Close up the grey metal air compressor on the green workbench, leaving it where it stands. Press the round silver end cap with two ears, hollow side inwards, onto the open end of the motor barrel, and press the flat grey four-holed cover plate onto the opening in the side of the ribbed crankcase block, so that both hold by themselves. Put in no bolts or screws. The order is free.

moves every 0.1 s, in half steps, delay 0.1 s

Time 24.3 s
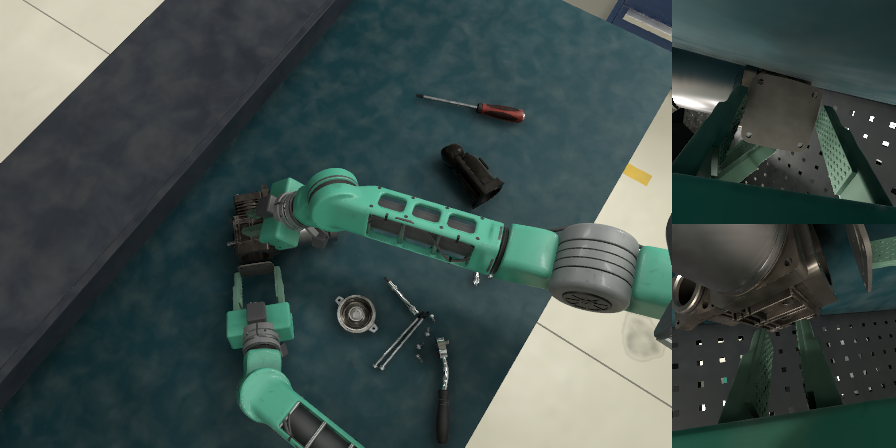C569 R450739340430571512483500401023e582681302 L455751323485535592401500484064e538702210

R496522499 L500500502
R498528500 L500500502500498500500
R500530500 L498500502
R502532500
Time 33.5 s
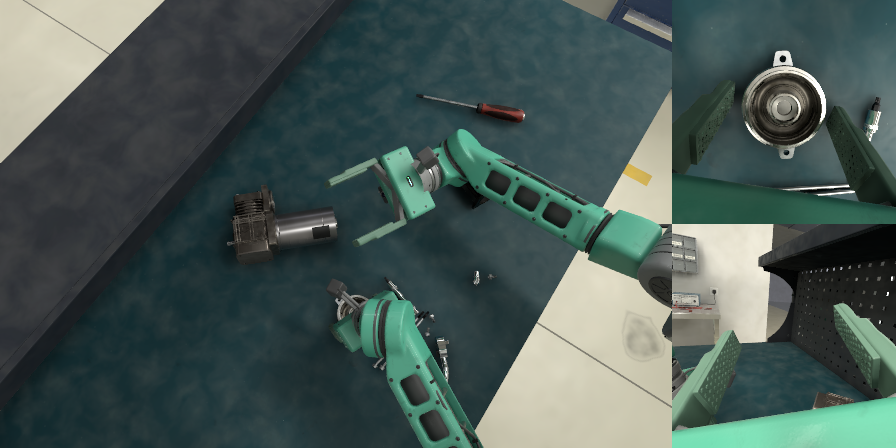C569 R496695328419474448457466584090e615681303 L502757302481594528583500556082e560704202

hold
hold
hold
hold
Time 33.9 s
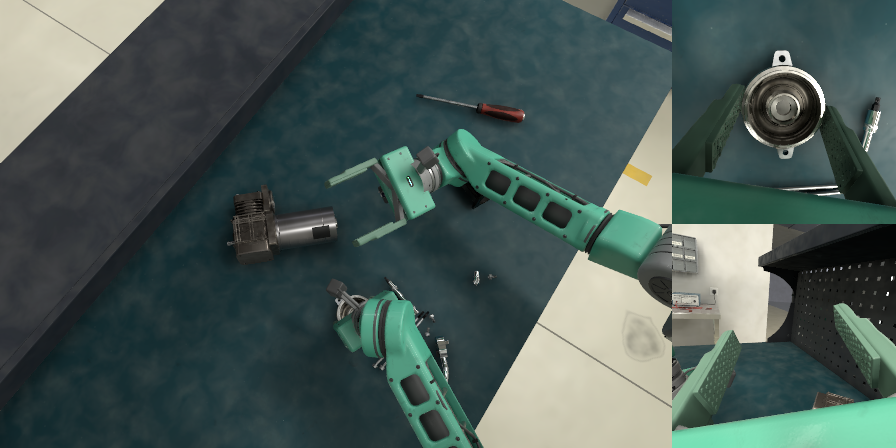C569 R496695328419474448457466584090e615681303 L502757302481594528583500556071e560704202

hold
hold
hold
L500500500
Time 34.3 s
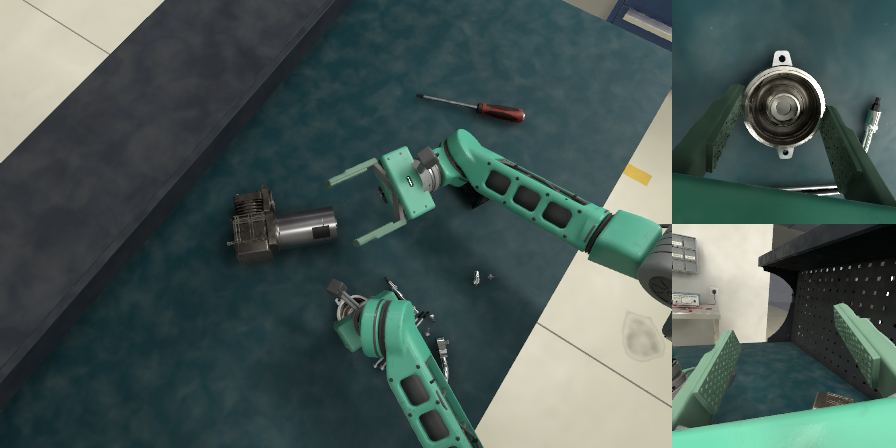C569 R496695328419474448457466584090e615681303 L502757302481594528583500556071e560704202

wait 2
R496500499 L500486500
R495500497e500506498 L498470500
R491498494e501510496 L494450499502500498500
R488500491500500498500e499512496 L487440493503500497500
R484498490e497510497 L472426486508500494500
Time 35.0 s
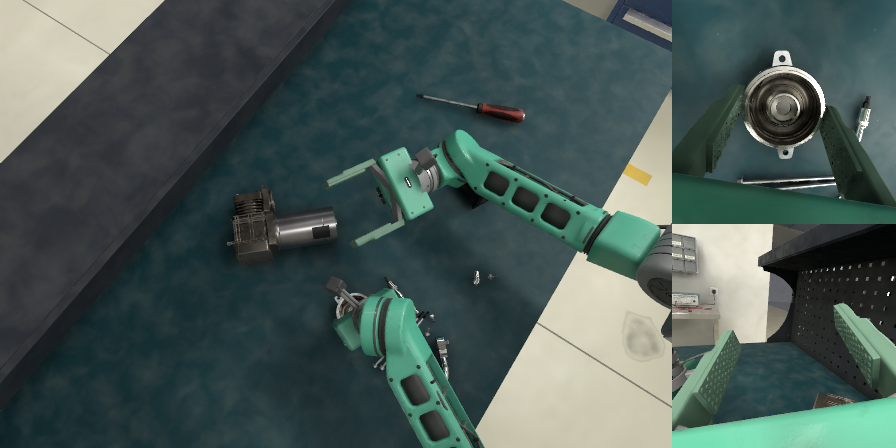C569 R495695327419474448457466584090e615682302 L501750302482594529583499556071e559703202

R481498492e496510499 L458422478510500492500
R484498490e494508499 L447422474513498489500
R484498490e496508499 L444420475515498487500
R484498490e494506499 L441418479517500487500
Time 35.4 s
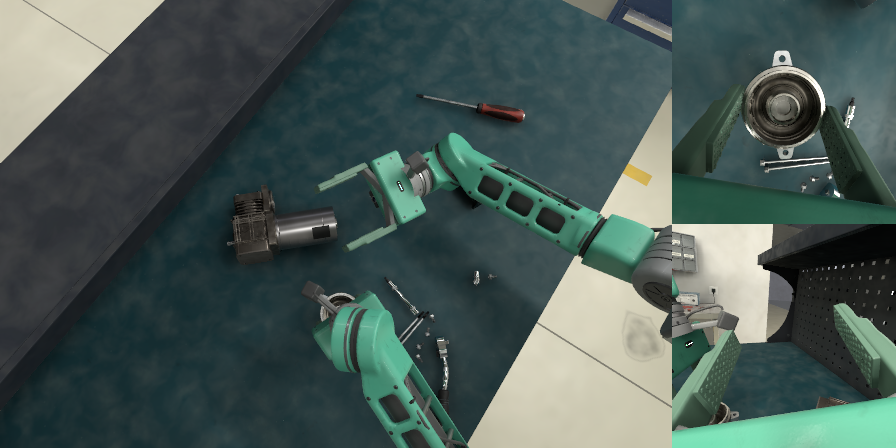C569 R492695325419474448457467584090e614684302 L493734298488592536582488556071e555700203

R483498492500500498500 L443418481518500486500
R483498492 L445414490520500484500
R482498490 L449412501522500483500
R482498490 L454410520525500481500
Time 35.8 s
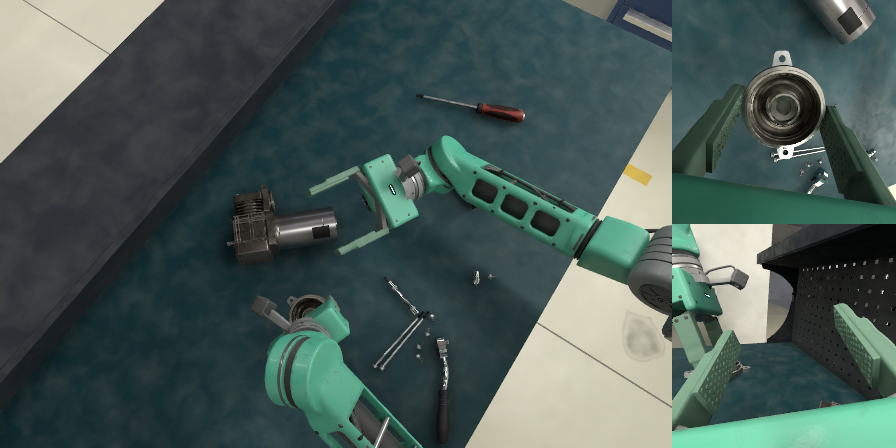C569 R488694324418475448457467584090e612684302 L481717295498587549580472554071e547695206

R484498490 L465414539528500478500
R483500492 L478420563528498476500
R484500490500500498500 L491434576528498478500
R485498493 L501450576525500481500
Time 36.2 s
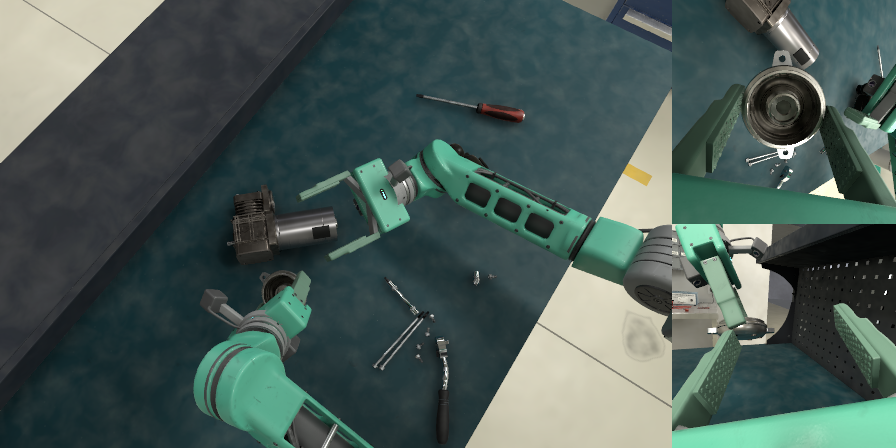C569 R485694321418475448457467584090e611684302 L475700304511576564573450547071e537688212

R491498494 L507464567520500484500
R493500496 L509476551515500489500
R495500497 L507484534510498494500
L504494517
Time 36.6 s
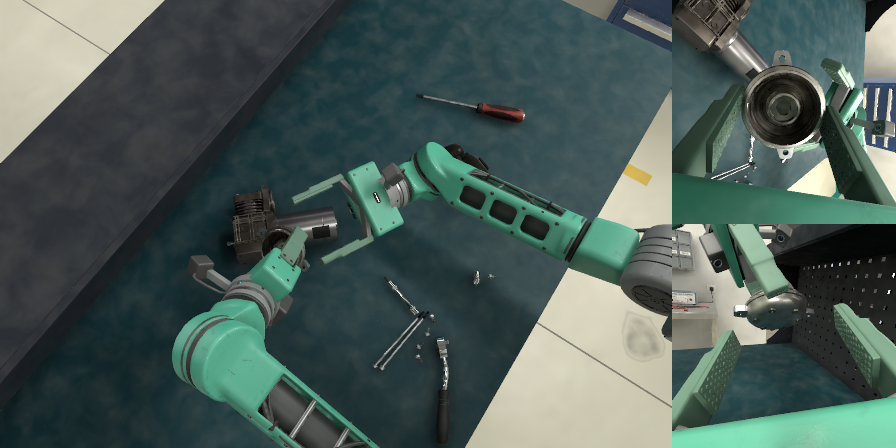C569 R483694320418476448456467584090e610684302 L476693316518566573568438539071e534686215

L503500507502500498500
hold
hold
L498498500
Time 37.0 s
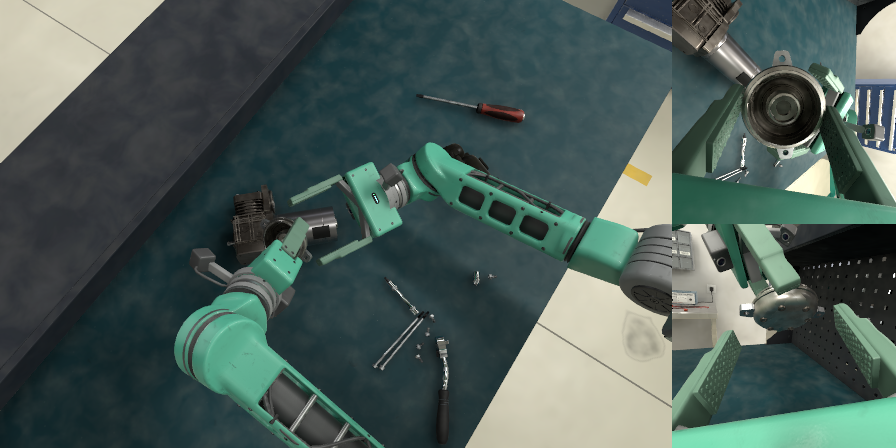C569 R482694320418476448456467584090e610684302 L476692318518564574567436539071e533686216

R497498497
R491496494
R482494488
R475494484
R471492481
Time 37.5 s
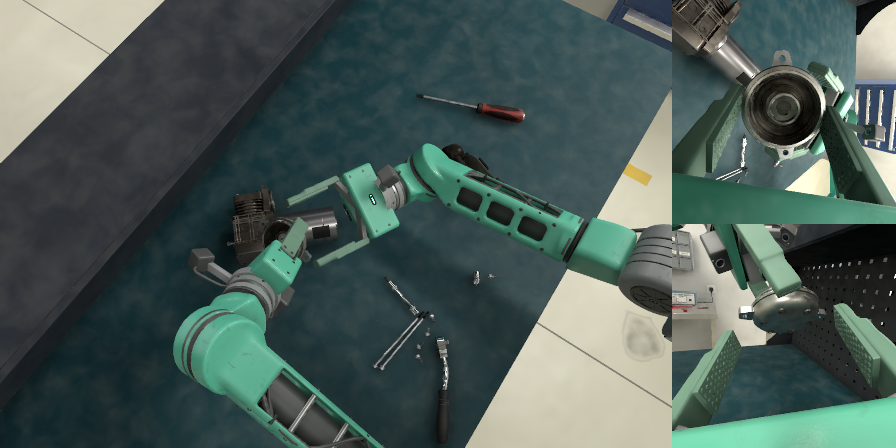C569 R480693318418476448456467584090e608683302 L476692318518564574567437539071e533686216

R473492484
R479492485
R486496491500502500500
R491498494
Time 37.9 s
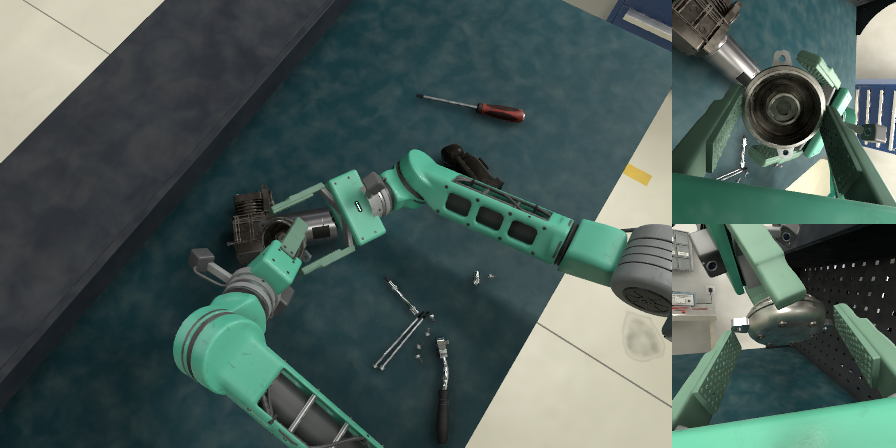C569 R475691315418476448456467584090e606683302 L476692318518564574567437539071e533686216

R497500497
hold
R500498502500500500468
hold
